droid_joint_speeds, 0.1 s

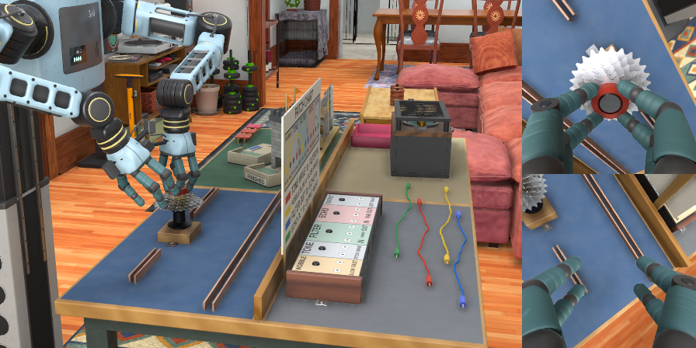R joints 49 94 -80 139 -121 37 -95, 375 -242 1008, 41 34 -85, 83 -54 18, 61, tips 19 -39 131, 19 39 131, -19 39 131, -19 -38 131. L joints 81 18 -110 110 -107 72 -121, 334 7 946, 0 0 -100, -79 61 0, 18, tips 22 16 129, 19 -19 130, -19 -14 129, -19 17 130. Torso joints 827. Base. Camera 908 -1580 1482, -22 93 -29, 97 23 -1

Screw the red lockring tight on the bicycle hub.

[0.00, 0.00, 0.00, 0.00, 0.00, 0.00, 0.00, 0.45, 0.000, 0.000, 0.000, 0.000, 0.000, 0.000, 0.000, 0.000, 0.000, 0.000, 0.000, 0.000, 0.00, 0.00, 0.00, 0.00, 0.00, 0.00, 0.00, 0.97, 0.004, 0.016, 0.018, 0.000, -0.018, 0.021, -0.005, -0.022, 0.022, -0.005, 0.021, 0.020, 0.000, 0.000, 0.000, 0.00]
